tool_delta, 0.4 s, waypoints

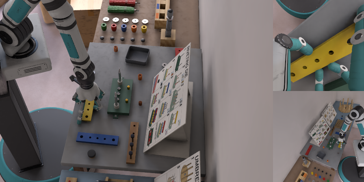R -220 1341 975, -1 100 0, 100 1 -8, 43, tips 0 -31 133, 104 -34 137, 16 24 132, -16 24 133, -103 -33 138. Base. Camera 1346, 0 79 62, 100 0 0

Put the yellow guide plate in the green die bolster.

R500499468499500500485t500513493i496501503m498489494r503488493l506502503 B500500500
